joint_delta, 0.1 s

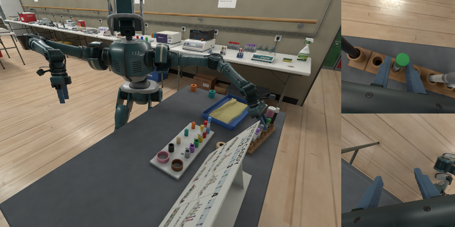R joints 127 57 -117 117 -79 80 -54, 428 -243 913, 18 0 -98, -92 -35 -17, 60. L joints 60 92 -75 66 71 -43 41, 389 797 804, 38 52 -77, 81 -59 -1, 27. Torso joints 256. Base. Camera 1140 371 1333, -83 -8 -55, -10 99 1

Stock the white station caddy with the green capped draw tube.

L499498500495502502497500
